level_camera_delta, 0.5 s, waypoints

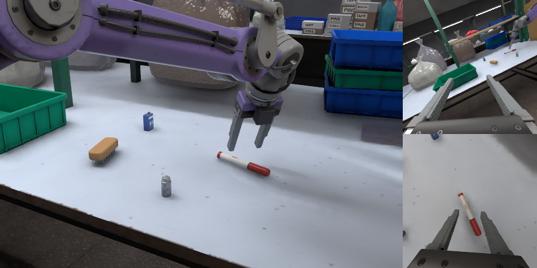R 97 329 787, -13 89 43, 96 0 29, 52. L -715 171 539, 62 9 78, 74 29 -61, 80. Camera 389, 0 36 93, 100 -1 0

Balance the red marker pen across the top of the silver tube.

R501542500 L500500500
